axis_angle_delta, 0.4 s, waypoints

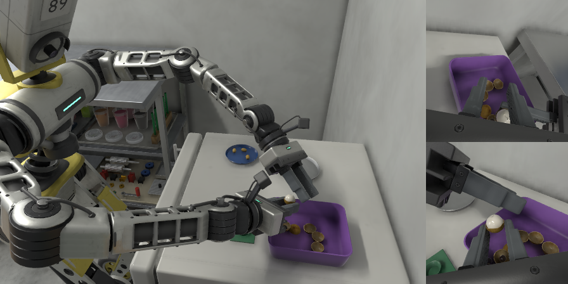R 668 -77 925, 59 72 -37, 80 -57 16, 24. L 707 -62 952, 63 -58 -52, -49 -81 31, 31. Base. Camera 651 -635 1467, -22 80 -56, 97 24 -3

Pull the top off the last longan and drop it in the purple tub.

right position: 0.0 0.0 0.0; rotation: -0.80 0.31 0.51 0.6; gripper: 2.0
left position: -3.4 0.2 0.7; rotation: 0.33 0.43 -0.84 13.6
base: 0.0 0.0 0.0
